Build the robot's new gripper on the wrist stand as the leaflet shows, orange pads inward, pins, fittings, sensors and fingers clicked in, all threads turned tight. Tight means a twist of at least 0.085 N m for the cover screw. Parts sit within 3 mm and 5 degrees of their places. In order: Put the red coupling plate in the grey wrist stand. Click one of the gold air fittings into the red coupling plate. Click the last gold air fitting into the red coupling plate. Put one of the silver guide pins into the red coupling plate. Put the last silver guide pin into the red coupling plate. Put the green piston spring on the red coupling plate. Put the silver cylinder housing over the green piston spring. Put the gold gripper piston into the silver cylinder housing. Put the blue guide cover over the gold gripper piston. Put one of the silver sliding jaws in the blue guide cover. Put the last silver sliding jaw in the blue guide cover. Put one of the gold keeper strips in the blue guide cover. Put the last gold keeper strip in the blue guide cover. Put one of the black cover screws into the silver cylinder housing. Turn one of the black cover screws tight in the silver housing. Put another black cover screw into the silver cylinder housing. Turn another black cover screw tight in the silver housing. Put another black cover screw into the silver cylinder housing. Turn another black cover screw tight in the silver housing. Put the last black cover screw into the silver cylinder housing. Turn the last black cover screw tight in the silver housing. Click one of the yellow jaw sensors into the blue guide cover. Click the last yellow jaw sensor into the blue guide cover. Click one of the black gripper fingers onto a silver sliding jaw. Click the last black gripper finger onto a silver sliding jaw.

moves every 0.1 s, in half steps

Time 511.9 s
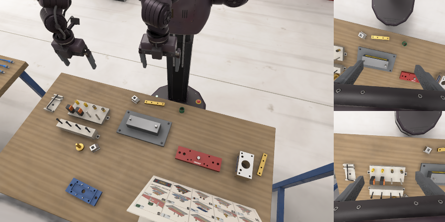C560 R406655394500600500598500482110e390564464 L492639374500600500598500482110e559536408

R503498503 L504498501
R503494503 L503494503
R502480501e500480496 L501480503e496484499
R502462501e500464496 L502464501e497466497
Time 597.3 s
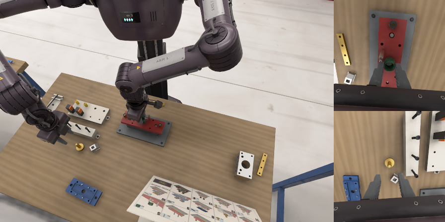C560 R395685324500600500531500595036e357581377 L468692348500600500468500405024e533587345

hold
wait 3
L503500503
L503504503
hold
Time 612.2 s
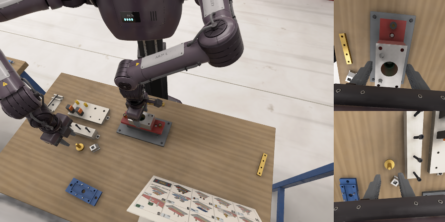C560 R395690324500600500532500595036e357584376 L469690348500600500469500405072e533582345

R501548503 L537450487500504500500e542464503
R503532503 L561454477500506500524
R503514503500500500500 L580462471500506500500
L587468465500506500522
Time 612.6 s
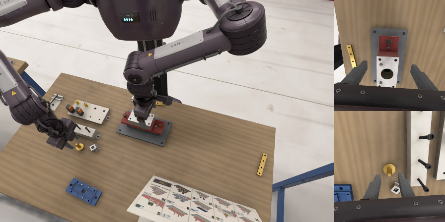C560 R395700324500600500532500595036e359587374 L480678343500600500465500406096e546574347

L589476464500508500500
R501498503 L589480466500508500500e569474527
L589484464500508500500
L589486464500508500500
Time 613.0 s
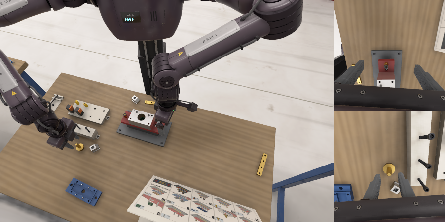C560 R395700324500600500532500595036e359587374 L500674335500600500459500409108e563569353

L592490463500508500500
L592494463500508500500
L589500464500506500500
L581506469499506497500e530496522
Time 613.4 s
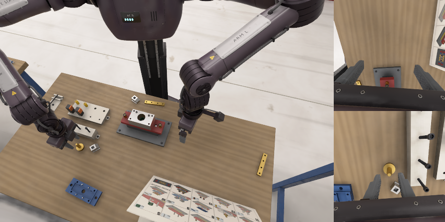C560 R395700324500600500532500595036e359587374 L520673326499600500454500411108e576568361

L558512478
L534514485500502500500e511514504
L517510496500502500500e506516500
hold
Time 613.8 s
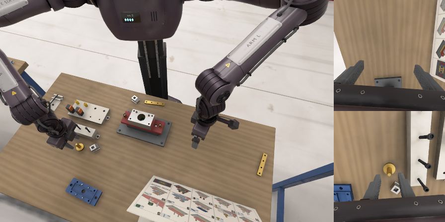C560 R395700324500600500532500595036e359587374 L529676322500600500452500412108e580569363

hold
R501498503
hold
L501500503
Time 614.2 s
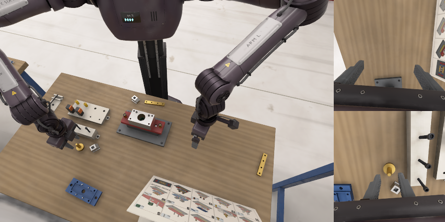C560 R395700324500600500532500595036e359587374 L529676322500600500452500413108e580569363

R502504501
R504516501
R503526503
R501532503
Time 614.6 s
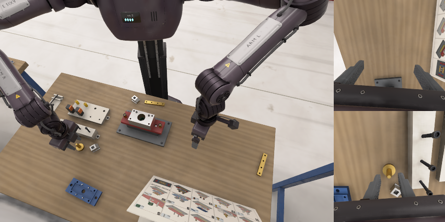C560 R396704324500600500532500595036e360589372 L529676323500600500452500413108e580569363

R499530502 L501498503
R501524503
R501514503
hold
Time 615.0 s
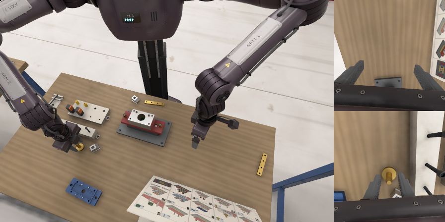C560 R396709324500600500532500595036e361592371 L529676323500600500452500413108e580569363

hold
R499496502500500500464
hold
R502498501
hold
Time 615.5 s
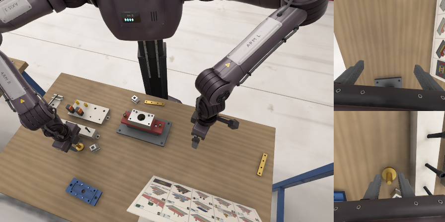C560 R395709324500600500532500595031e361592371 L529676323500600500452500413108e580569363

hold
hold
hold
hold
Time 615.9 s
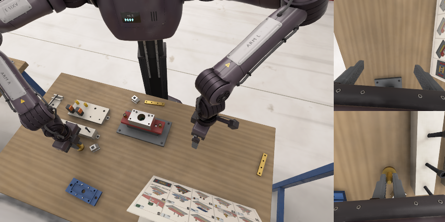C560 R396709324500600500532500595013e361592371 L529676323500600500452500413108e580569363

R503478503
R510456506
R532440511
R555430519e502472494
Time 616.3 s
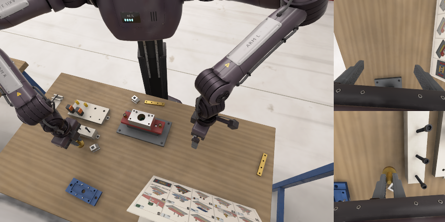C560 R399701325500600500532500595013e360589373 L529676322500600500452500413108e580569363

R570432523
R582442528
R587450530
R590454529
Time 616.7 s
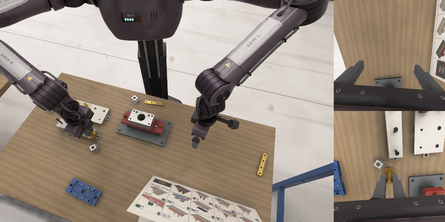C560 R418687332500600500532500595013e362584369 L529676323500600500452500413108e580569363

R591460531e538484457
R591462531
R591466531
R593470532500500500500
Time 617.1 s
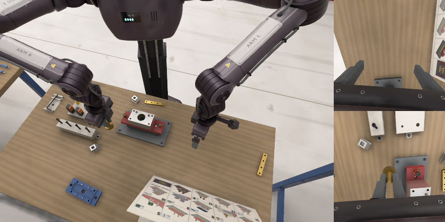C560 R438679338500600500532500595013e372582360 L529676323500600500452500413108e580569363

R595472533e572490449
R595474533e582472450
R595480533e588474455
R591486531e586490463
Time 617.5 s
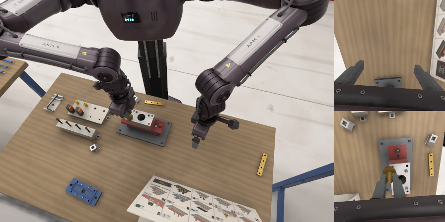C560 R460674345499600500532500595013e390578349 L529676323500600500452500413108e580569363

R572496524
R549506517
R522516509
R504520506
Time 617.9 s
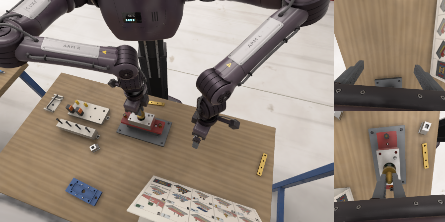C560 R469677348500600500532500595013e401579345 L530676323500600500452500413108e580569363

R497512503
hold
hold
hold
hold
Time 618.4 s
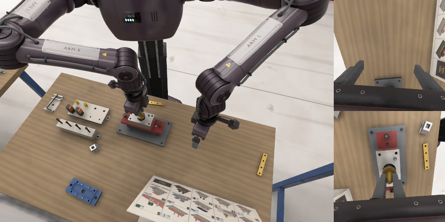C560 R469678348500600500532500595013e401581344 L530676323500600500452500413108e580569363

hold
R495498502
hold
hold
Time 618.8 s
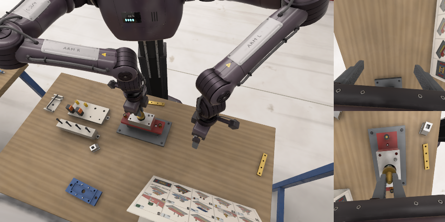C560 R469678348500600500532500595013e401581345 L529676323500600500452500413108e580569363

hold
R499506504
R499512504
R499512504
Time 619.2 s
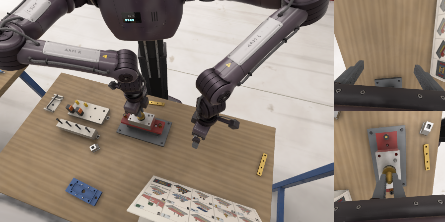C560 R469680348500600500532500595013e401582344 L530676323500600500452500413108e580569363

R499510502
R499508502
R499506502
R499504504
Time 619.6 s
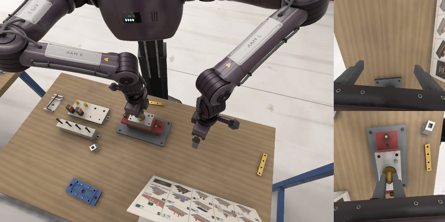C560 R469682348500600500532500595013e402583344 L529676323500600500452500413108e580569363

hold
hold
hold
R499508502
R499518502
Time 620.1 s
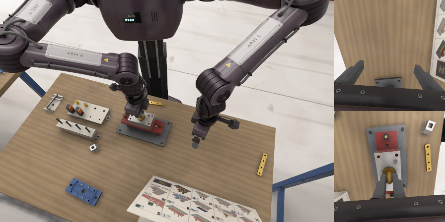C560 R469683349500600500532500595013e402584344 L529676323500600500452500413108e580569363

R497518501
R497510501
R499504504
hold
